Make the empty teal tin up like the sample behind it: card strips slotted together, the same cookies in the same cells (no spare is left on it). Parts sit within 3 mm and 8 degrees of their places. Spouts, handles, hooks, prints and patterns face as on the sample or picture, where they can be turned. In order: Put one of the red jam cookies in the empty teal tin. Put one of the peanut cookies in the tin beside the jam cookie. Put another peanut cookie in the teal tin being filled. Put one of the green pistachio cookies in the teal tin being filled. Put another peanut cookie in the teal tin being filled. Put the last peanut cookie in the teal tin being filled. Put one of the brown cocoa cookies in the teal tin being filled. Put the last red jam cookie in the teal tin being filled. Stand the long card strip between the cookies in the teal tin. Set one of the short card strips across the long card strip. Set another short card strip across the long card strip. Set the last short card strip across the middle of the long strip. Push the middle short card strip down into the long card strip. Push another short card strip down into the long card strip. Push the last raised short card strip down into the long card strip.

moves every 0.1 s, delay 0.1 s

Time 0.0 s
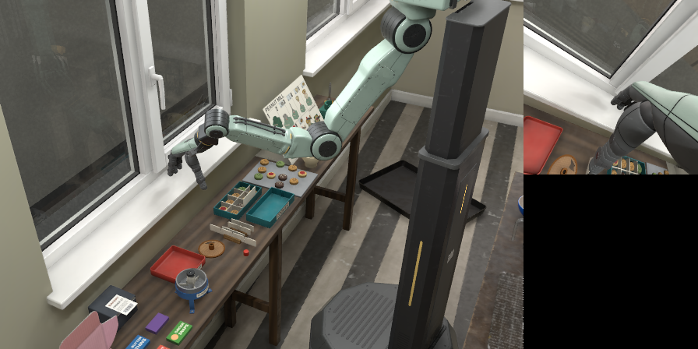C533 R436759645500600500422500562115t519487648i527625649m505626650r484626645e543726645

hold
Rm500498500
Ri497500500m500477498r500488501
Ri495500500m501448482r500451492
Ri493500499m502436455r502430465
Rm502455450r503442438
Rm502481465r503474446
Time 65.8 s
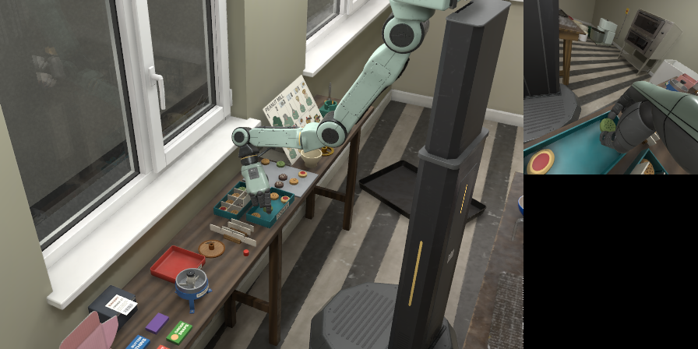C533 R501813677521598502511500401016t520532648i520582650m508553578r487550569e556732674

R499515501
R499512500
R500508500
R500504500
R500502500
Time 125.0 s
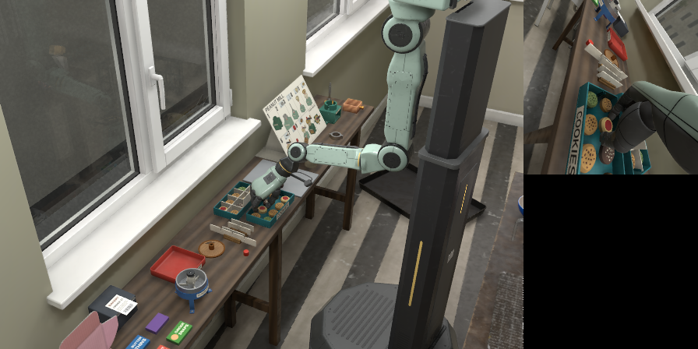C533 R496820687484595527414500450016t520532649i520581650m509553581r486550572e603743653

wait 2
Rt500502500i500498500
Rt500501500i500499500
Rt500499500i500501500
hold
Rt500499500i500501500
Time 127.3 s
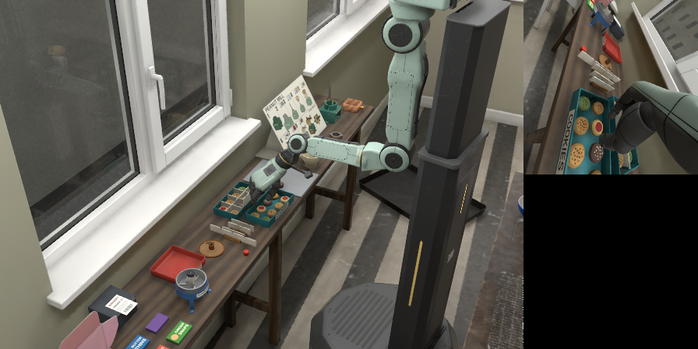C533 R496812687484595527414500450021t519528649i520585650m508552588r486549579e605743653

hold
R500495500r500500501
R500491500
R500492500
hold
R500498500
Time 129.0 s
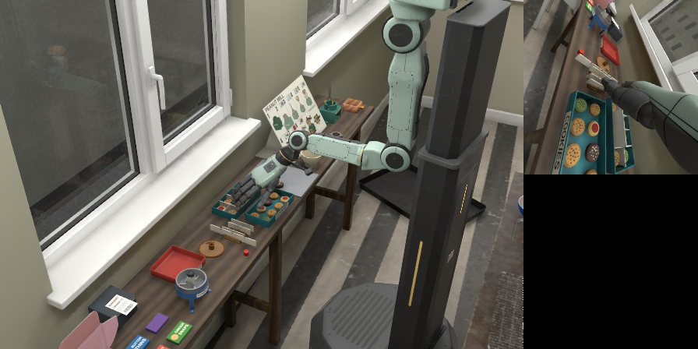C533 R496809687484595527414500450032t577618593i532665623m505673632r478660629e605743652

Rt499492506i494474520m499474516r500493505
Rt494474515i489434532m499417518r502448520
Rt482459514i491408523m501386477r506398497
Rt467449502i498419505m503412445r508400453
Rt467457493i501456496m502463448r506442442
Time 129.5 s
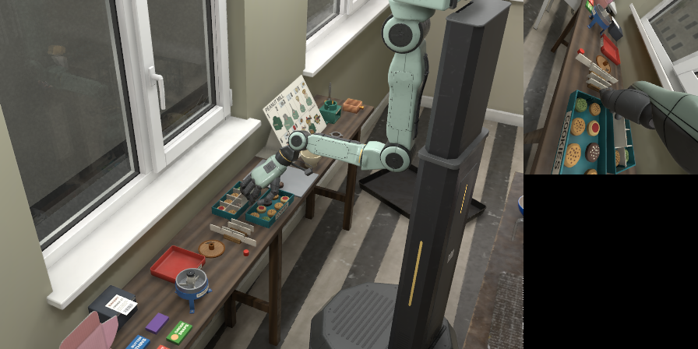C533 R496809687484595527414500450000t558591605i522587654m506569629r482581636e605743652

Rt477472496i501486497
Rt489489496i500497499m500499493
Rt490494495i500501500r500500493
R500500501499503500500t496498497
R500500503498510500500t497499498i500498499
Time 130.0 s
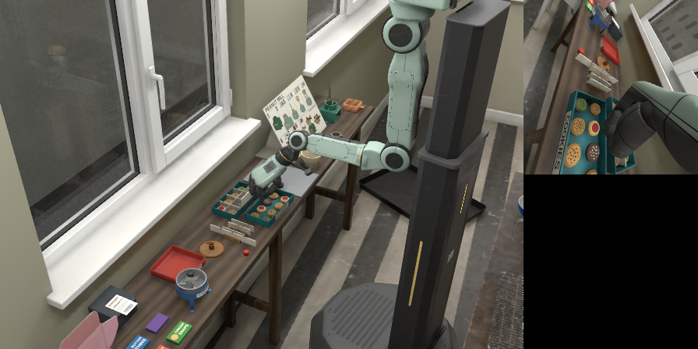C533 R496809687484595527413500450000t529554599i523558649m507552590r487548582e605743652

R501500505497516500500t498500498i500499500
R502500506495522500500i500500501
R502501506494525501500
R501501506495525502500
R501500505495524502500
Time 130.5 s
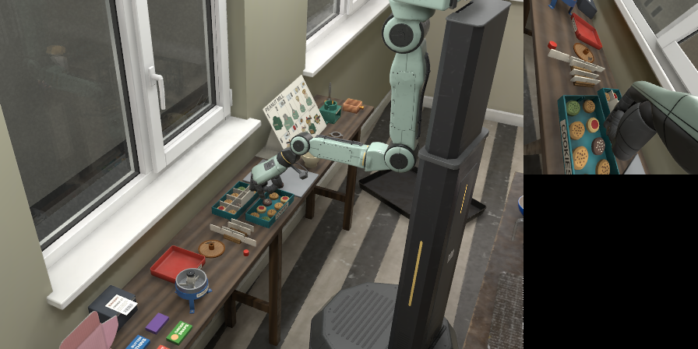C533 R497809690493597522401496485000t527553597i523558649m507552590r487548580e608743651

R501499505495524502500
R501500505496524502500
R502500505496524503500
R502500504496523504500
R502500504496523504500
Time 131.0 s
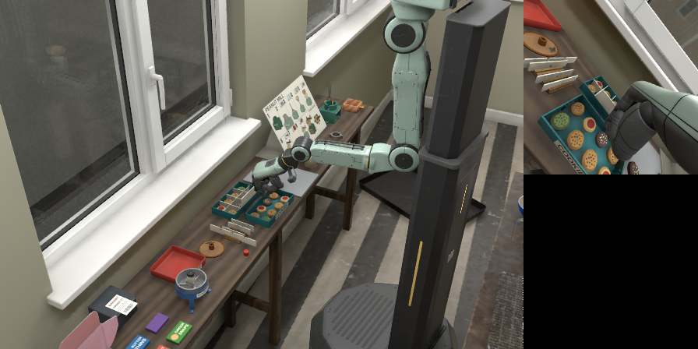C533 R498809692497599516405492531000t527553597i523557649m507552590r487548580e611742652

R502501505497523504500
R502501505497524504500
R502501505498524504500
R502501506498524505500
R502501507498522505500
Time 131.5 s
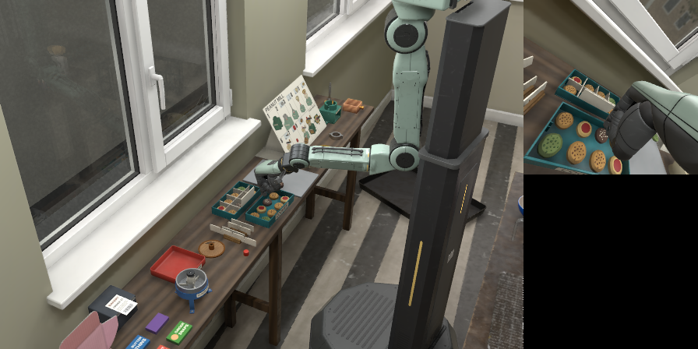C533 R499810695495599512429488569000t527553597i523557649m507552590r487548580e611743653

R503500507499518504500
R504505511500511502500
R507512517500505500500
R507516516
R504515509500500500500
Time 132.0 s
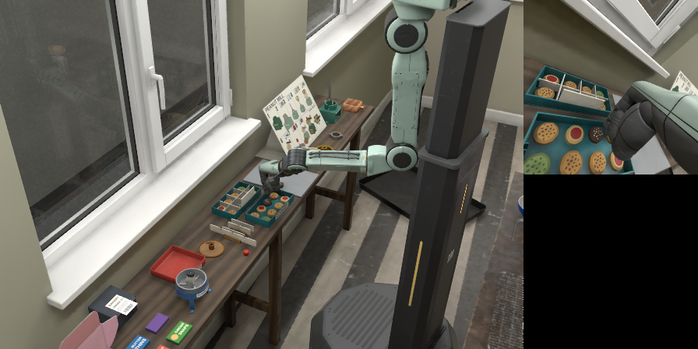C533 R502813702493599512447486584000t527553597i523557649m507552590r487548580e608743654

R501511503
R500507500
R500505499
R500504500
R500503499
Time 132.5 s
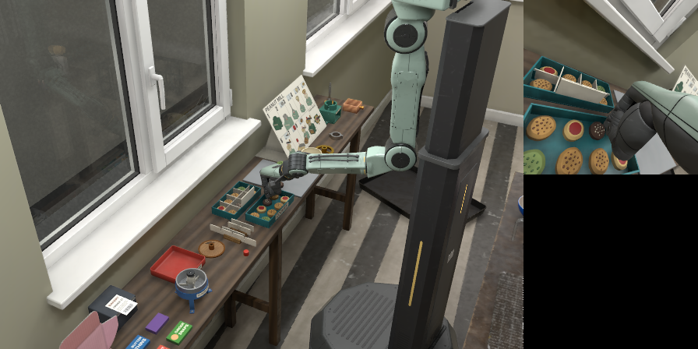C533 R503818703493599512447486584000t527553597i523557649m507552590r487548580e607743654

R500501498
R500499498
R500498498
R500493499
R500486500
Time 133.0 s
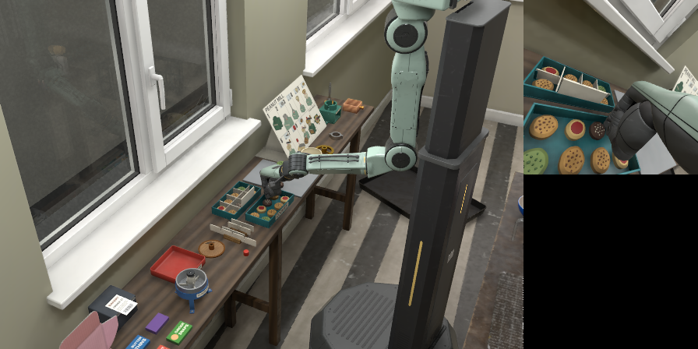C533 R503818702493599512447486584000t527553597i523558649m507552590r487548580e608743654

R501484501
R501486500
R500491500
R499495500
R499497500
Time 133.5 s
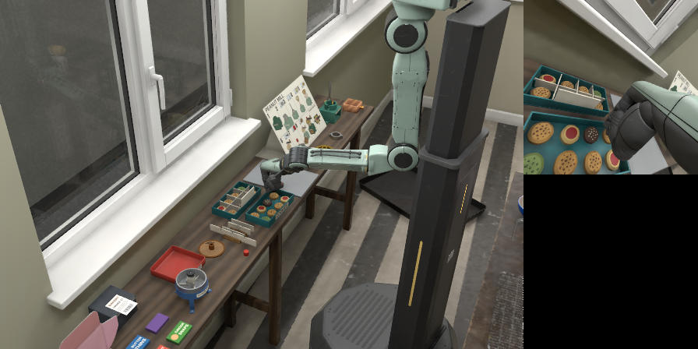C533 R503811702493599512447486584000t527553597i523558649m507552590r487548580e609743653

hold
R500499500
hold
hold
hold
R500500489500502500500
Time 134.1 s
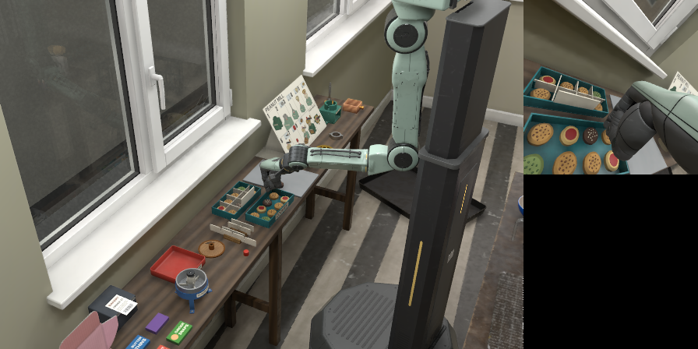C533 R503810702493599512447486584000t527553597i523558649m507552590r487548580e609743653

R501500477500504500500
R501501469500505500500
R500503467500507500500
R500508472500506500500
R500513480499504500500
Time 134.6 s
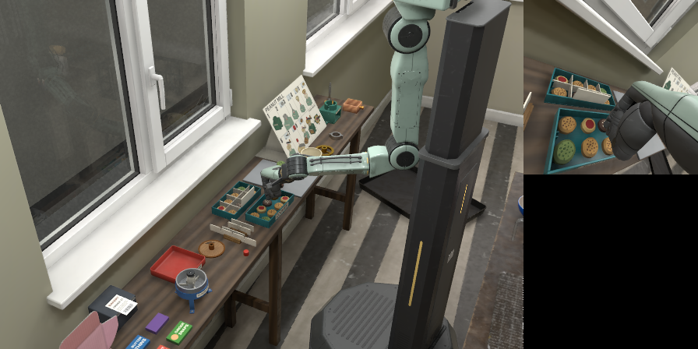C533 R503811688493599513455485588000t527553597i523558649m507552590r487548580e609743656

R500515489499502499500
R500512496
R500508499
R500506500
R500504500
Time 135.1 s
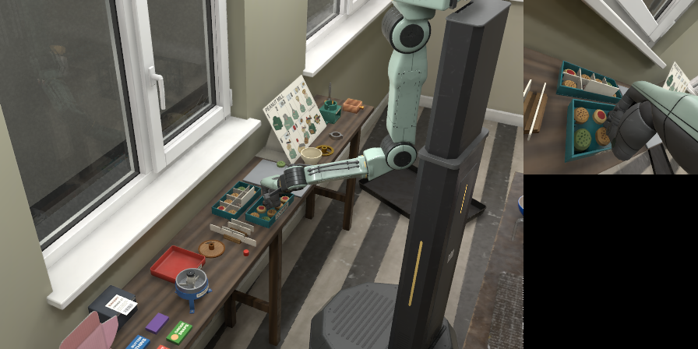C533 R503817684494599513458486589000t527553597i523558649m507552590r487548580e606743656

R500503500
R501502500
R502501499
R502499499
R501496500
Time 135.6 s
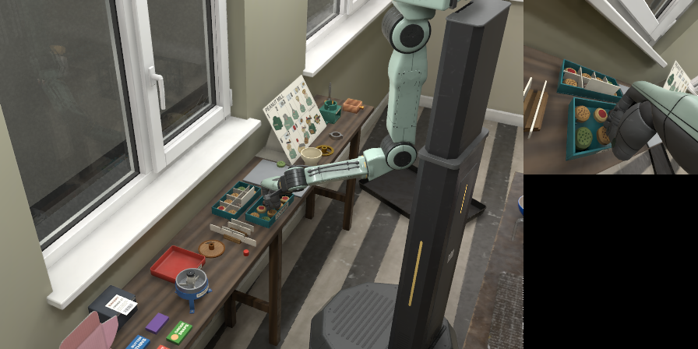C533 R503818684494599513458486589000t527553597i523558649m507552590r487548580e606743656

R500489500
R499484500
R500485500
R500488500
R500493500
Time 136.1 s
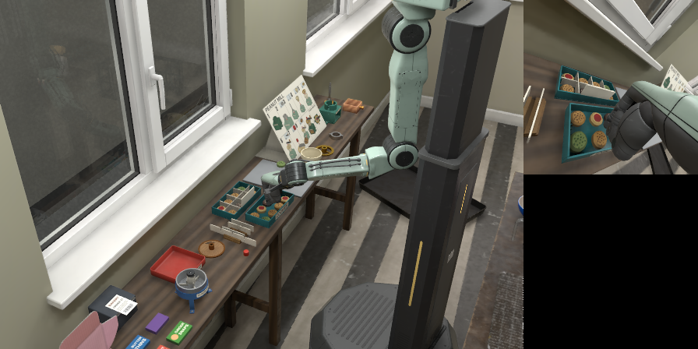C533 R503812684494599513458486589000t527553597i523558649m507552590r487548580e608743656

R500496500
hold
R500499500
hold
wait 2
R498497494499495500500
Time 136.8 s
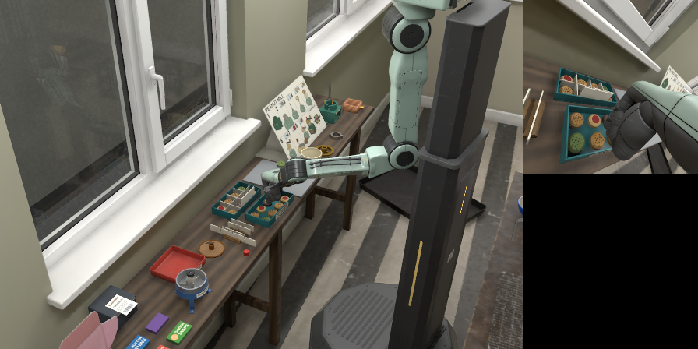C533 R503810684495599513458486589000t527553597i523558649m507552590r487548580e608743656

R495494489497489499500
R494492486496484498500
R494491485495481497500
R494491484495480496500
R494491485496481496500
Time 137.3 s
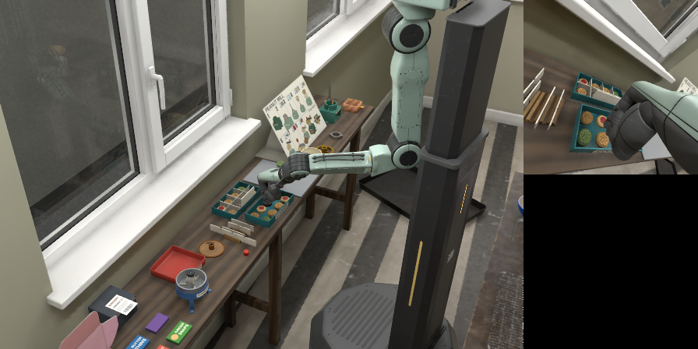C533 R501807678495600506438492578000t527553597i523558649m507552590r487548580e611743656

R495492486497484497500
R495493488497488498500
R497497493498494499500
R499499498
hold
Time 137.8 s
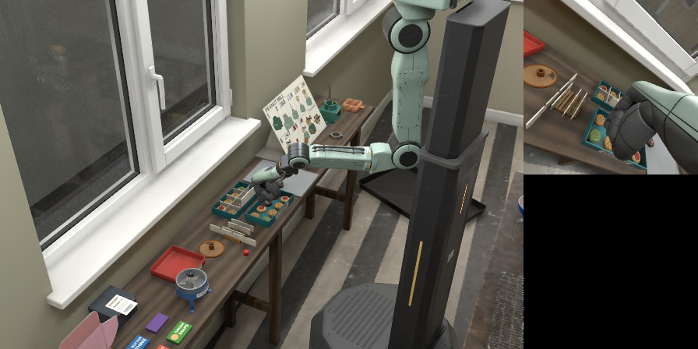C533 R498803671500600500420500560000t527553597i523558649m507552590r487548580e611743656

hold
Rt500500502i499504501
Rt499498520i499519505m500501513
Rt496479545i500542505m499517540
Rt493446548i505555501m499543554
Rt494442529i506543498m501567542
Rt497457506i507526496m502549518
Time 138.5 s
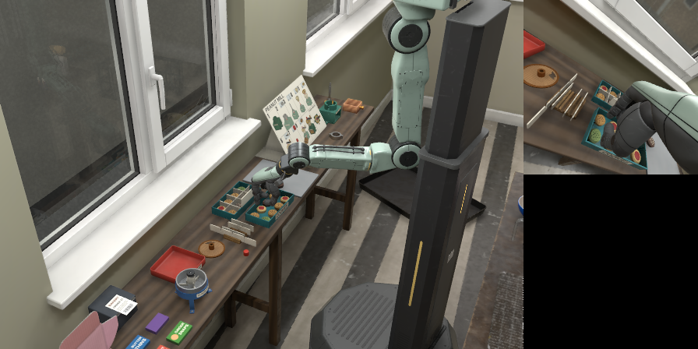C533 R498803671500600500420500560032t523532642i524596654m506569632r487548580e611743656

Rt499481497i504514497m502530502
Rm501512499
hold
R499500499500498500500t500504501i500497500m500494500
R498501495500495500500t500508501i500493500m500489500
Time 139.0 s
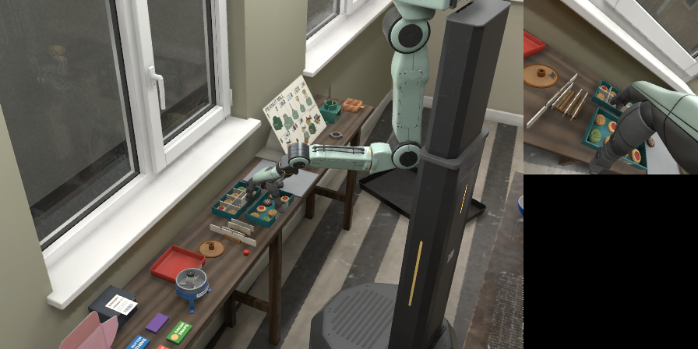C533 R498803671500600500420500560115t519488648i530624650m508625650r487548580e611743656

R496501492500491500500t500510501i501491500m500488500
R495501490500488500500t500510500i501493499m500490500
R495501489500486501500t500510500i500493499m500490500
R495502489500484501500t500510500i500491500m500490500
R495502488500483501500t500510500i500490500m500489500
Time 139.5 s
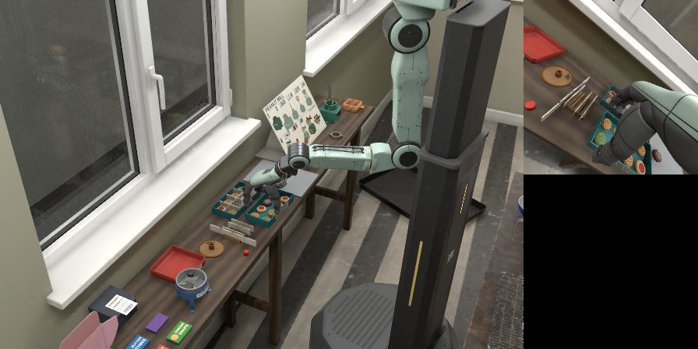C533 R496804666499600500411499545088t520502649i531611650m508608650r487548580e611743656

R494502488500482501500t500510500i500490500m500489500
R494502489500481501500t500510500i500489500m500489500
R494502489500480501500t500509500i500489500m500489500
R495501489499480501500t500509500i500489500m500489500
R495501489499481501500t500509500i500489500m500490500
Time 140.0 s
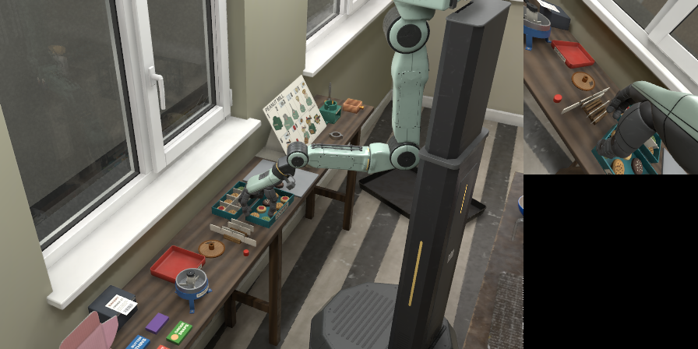C533 R493805660498600501401498510056t520517649i531594650m508590650r487548580e610743655

R495502490500481501500t500510500i500489500m500490500
R495502490500480500500t500510500i500489500m500489500
R494501490499480500500t500511500i500490500m500495500
R494501490499481501500t500511500m500495500
R495502489500481501500t500505500i500495500
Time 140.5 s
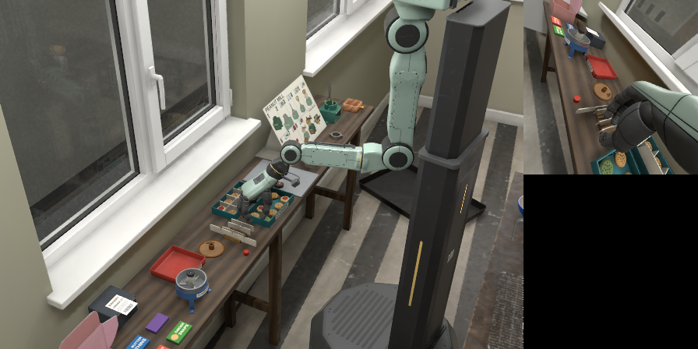C533 R489806654497600499404497473024t520532649i531577650m508574650r487548580e604743655

R495502489500481500500t500505500
R495502489499480500500t500505498i500496499m500497499r500500499
R494501489499480501500t500502500i500500499m500500499
R494502489499481501500i500501500m500501500
R494502489499482500500
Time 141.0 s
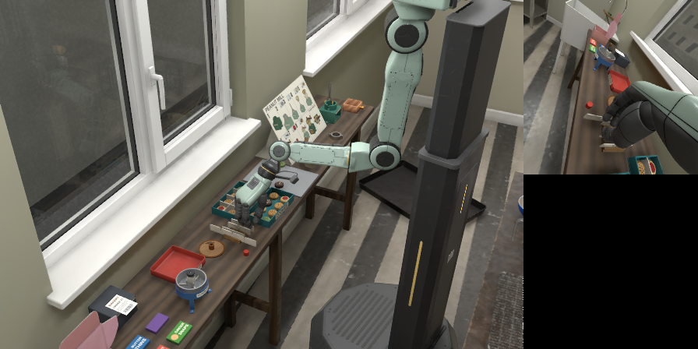C533 R486807648496600498420495440010t520542648i531570649m508571649r487548579e594743657

R494503489499483500500r500500501
R494504489499485500500
R496505491499487500500
R497505493499489500500
R498505495500493500500
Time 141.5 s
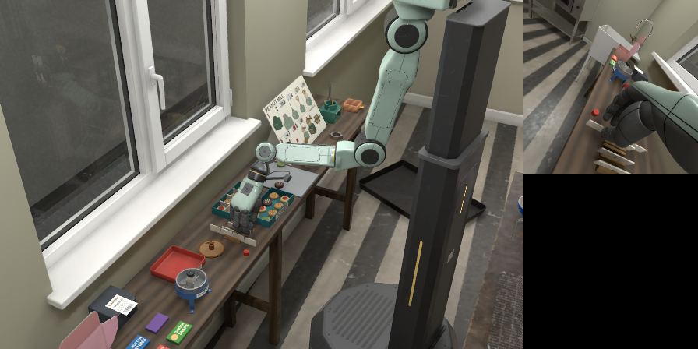C533 R483809642496600495443494418013t520540649i531572650m508572650r487548580e582742659

R499505497500497500500
R500504499
R500503500
hold
hold
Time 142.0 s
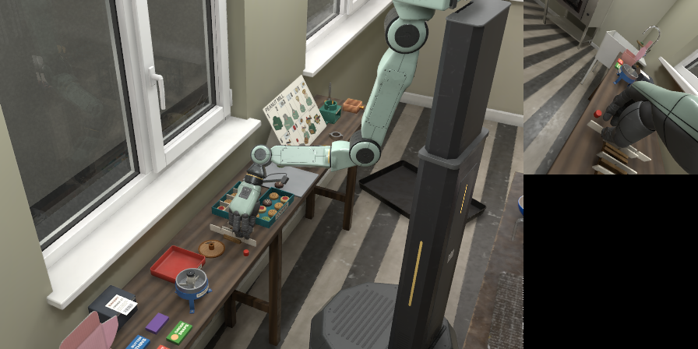C533 R482811640497600495448494415013t520540649i531572650m508572650r487548580e579741659

R500500500
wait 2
R501506500
R502511500
R501511500
R500508500
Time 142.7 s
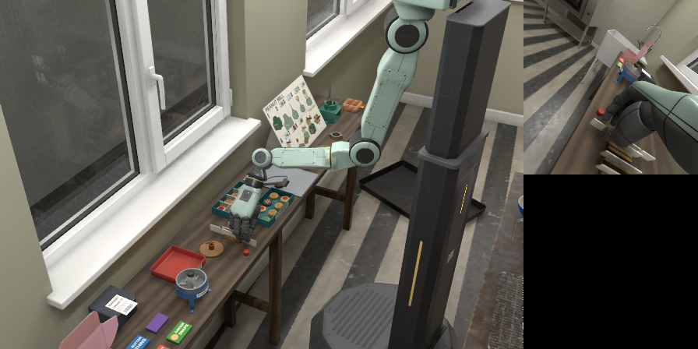C533 R483815640497600495448494415013t520540649i531572650m508572650r487548580e579741659

R500506499
R500503500
R500501500
hold
hold
Rt500505500i500496500m500496500
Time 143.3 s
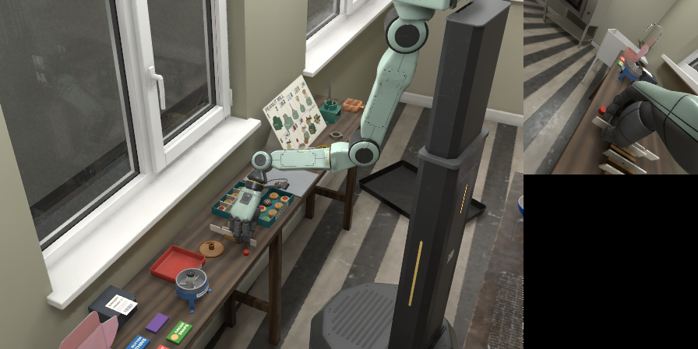C533 R483817640497600495448494415013t520540649i531572650m508572650r487548580e579741659

Rt500507500i500495500m500495500
Ri500494500m500495500
Rt500506500i500494500m500495500
R500495500i500494500m500495500
R500486500t500505498i499497499m500498499r500500499
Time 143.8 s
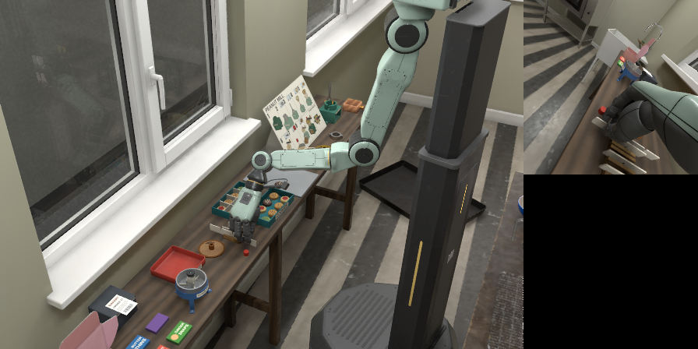C533 R483817640497600495448494415000t520547650i531566651m508566650r487548580e579741659

R501479501500502500500t501515494i498494497m499495496r500500497
R504478502500505500500t503524489i497491495m499491494r500500496
R508482504500510500500t503525489i497489495m499489494r500500496
R511489506500517499500i498488495r500500496
R514495507500524500500r500500497
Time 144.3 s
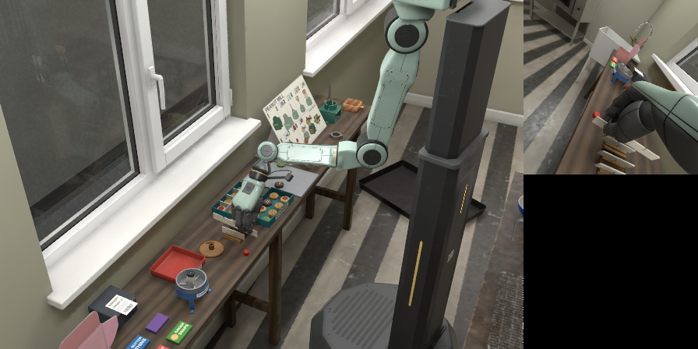C533 R485807642496600495438494421000t519550648i530565650m508566649r487548576e585742658

R516498508500528500500r500500497
R516500508500530500500i497488495r500501497
R514500507500528500500
R512500506501526501500r500501497
R511500506501524500500
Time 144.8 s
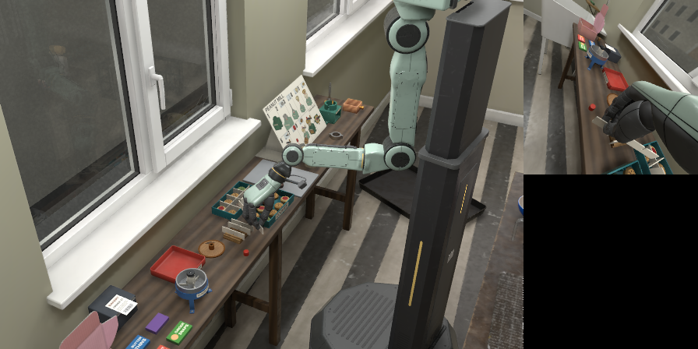C533 R493806646495600497407494463000t520550648i531565650m509566649r487549571e606743655

R511500506500523500500r500501498
R510500506500522500500
R508500507501522500500r500502498
R508501509501523500500
R507500510500523500500
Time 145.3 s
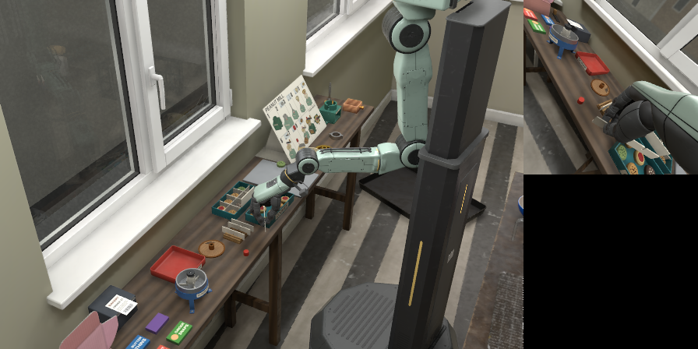C533 R499806650494600500400494506000t520550648i531565650m509566649r487551568e617742656

R506500512500524500500
R505500514501524500500
R503500515501522500500
R500500518500518500500
R495501528500510499500
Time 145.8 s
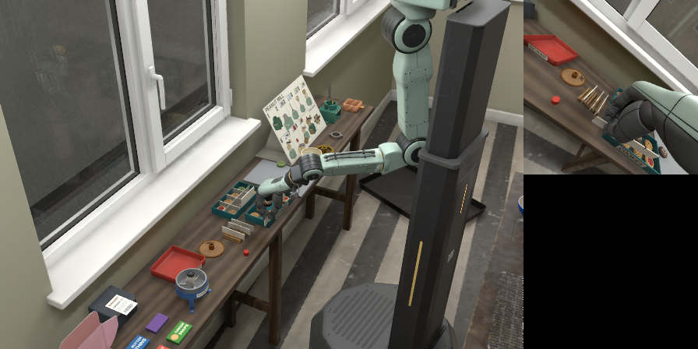C533 R501805657494600503412493547000t520550648i531565650m509566649r487552567e619741659

R490503538
R488503538
R489504532
R493507519
R497507509
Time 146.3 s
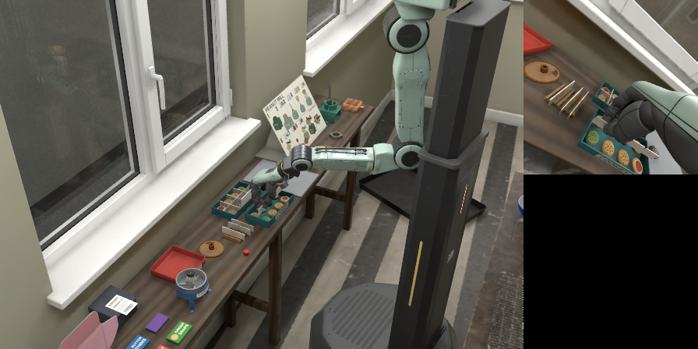C533 R497807675495600502414495552000t520550648i531565650m509566649r487552567e614742655

R499505503
R499503501
hold
hold
R500500500
hold
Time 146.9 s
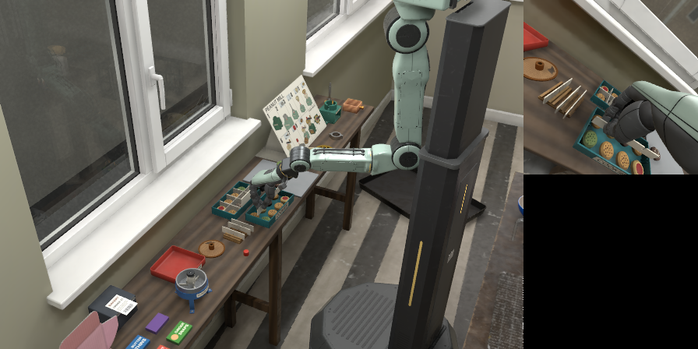C533 R496809676495600503414494551000t520550648i531565650m509566649r487552567e612742654

hold
R501501500501502503500
R502502500502503505500
R501502500
R500502500501500501500
R500504500
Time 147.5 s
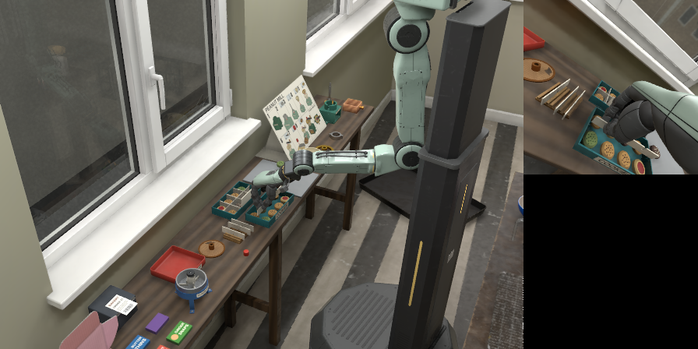C533 R496810677491599505416489554000t520550648i531565650m509566649r487552567e614742655

R500506500
R500507500
R500508500t504523491m499488494
R500508500
R500508500
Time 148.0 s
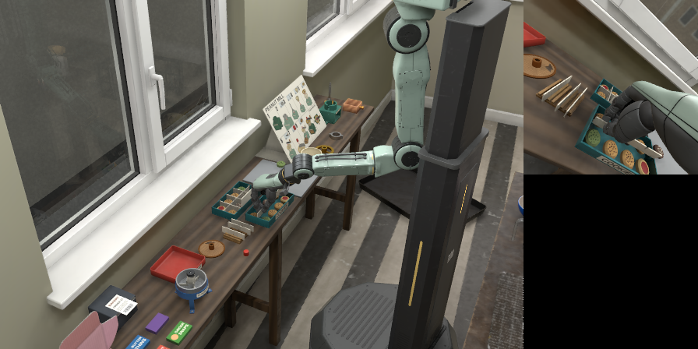C533 R496814676491599506416489553000t520549648i531565650m509565649r487552567e614742655

R500506500
hold
R501501500
hold
hold
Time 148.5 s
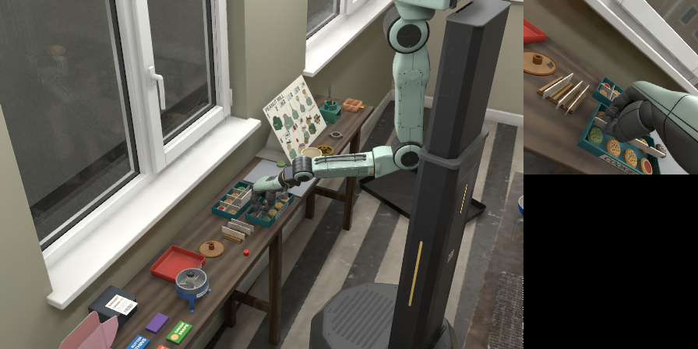C533 R496816676491599506416489553000t520549648i531565650m509565649r487552567e613742655

R500501501
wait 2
R500495500
R501491500
R501488500
R500488500
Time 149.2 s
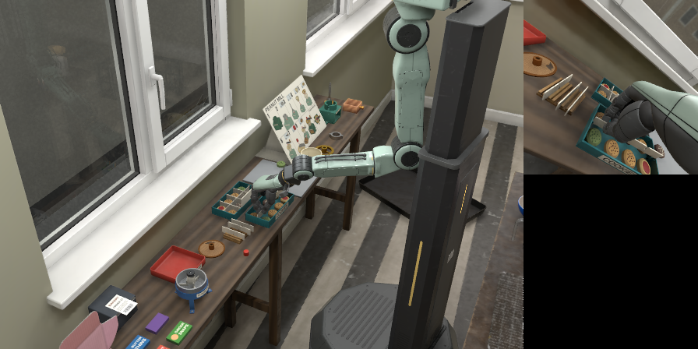C533 R496814676491599506416489553000t520549648i531565650m510565649r487552567e613742655

R500490500
R499492500
R500495500
R500497500
R500498500
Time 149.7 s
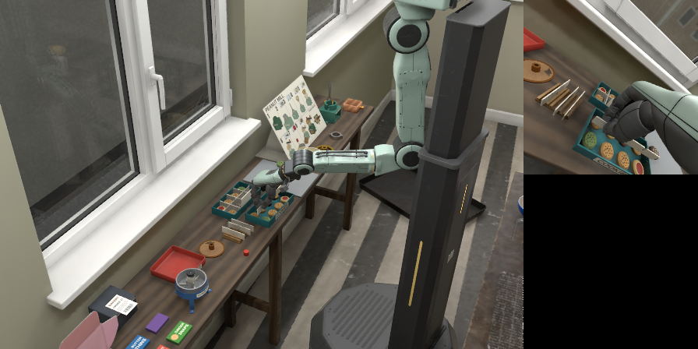C533 R496809676491599506416489553000t520549648i531565650m510565649r487552567e614742655

hold
hold
hold
R501502500499498501500
R501504501498497502500
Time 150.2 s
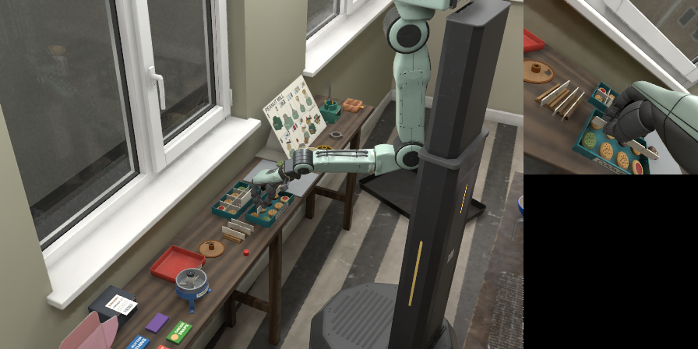C533 R496809676490599505416489553000t520549648i531565650m510565649r487552567e614742655

R501503501497498502500
R501501500497500501500
R500501500498500501500
R500503500
R501503501
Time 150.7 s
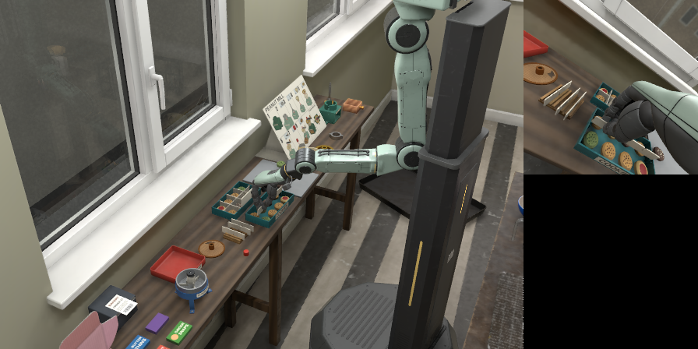C533 R497810676488599501415489551000t520549648i531565650m510565649r487552567e616742654

R501502502
R500503501501500499500
R499505499502500499500
R499506499
R500507499501500499500
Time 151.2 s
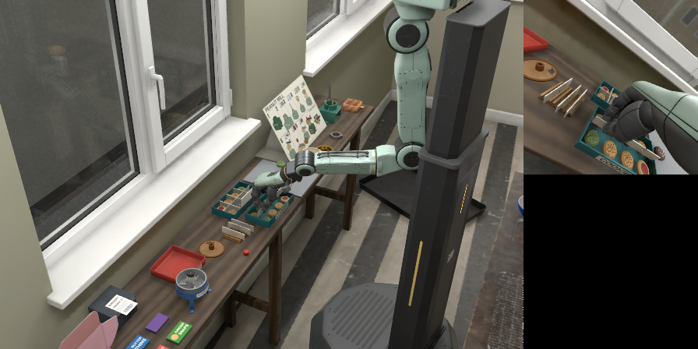C533 R497812676489599502415489551000t520549648i531565650m510565649r487552567e615742654

R500508500
R500508500
R500506500
hold
R501501500
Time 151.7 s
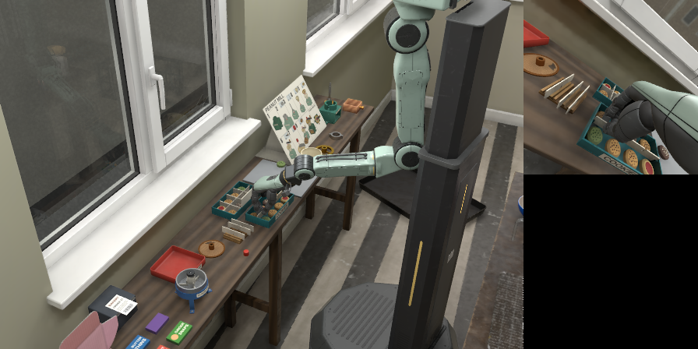C533 R497816677489599503415489551000t520549648i531565650m510565649r487552567e614742654

hold
hold
Rt502517493i498491496m498491496
Rt501506498i499497499m499497499
Rt500499500i500501500m501500500
Rm501501500
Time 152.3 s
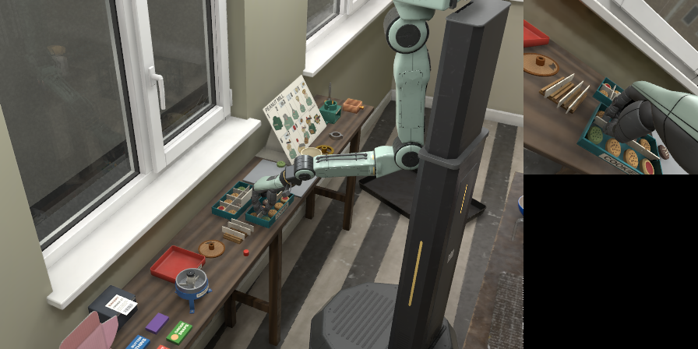C533 R497816676489599503415489551000t520549648i531566650m509566650r487552567e614742654

hold
Rt500499500i500501500m500501500
Rt500497500i500503500m500503500
Rt500493500i500506500m499506500r500498504
Ri499504500r500497507
Rt499496500m499502500r500497508
R499498500m499500500r500499507
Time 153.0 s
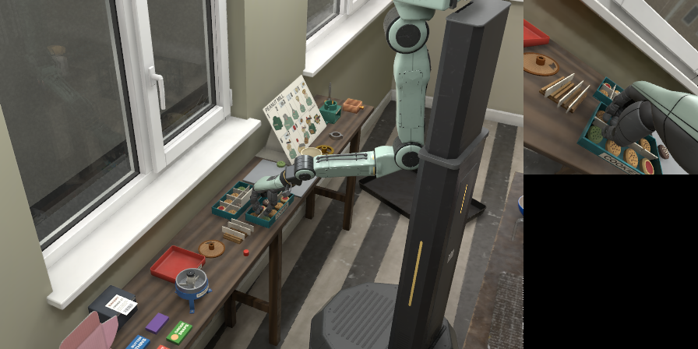C533 R497816677489599503415489551011t520542649i531572650m509572650r487550571e614742654

R499488499500499500500r500500505
R498479498500497500500
R493481494500491500500r500500502
R488488491500485500500
R484494489500480500500
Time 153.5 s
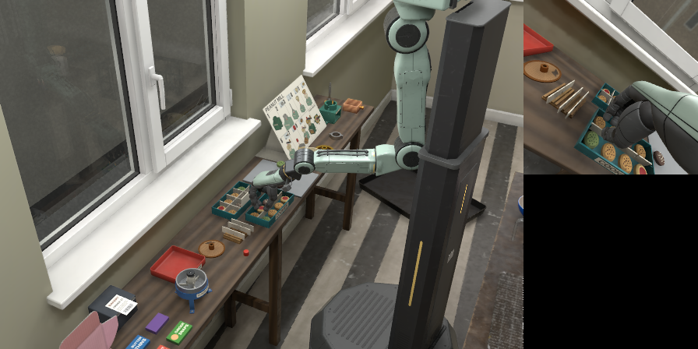C533 R495810675489599503411489545013t519541649i530572650m508572650r487549579e615742654

R483498488500478499500
R483499488500477499500
R484500488500476500500
R485500489500476500500
R484499489500476500500
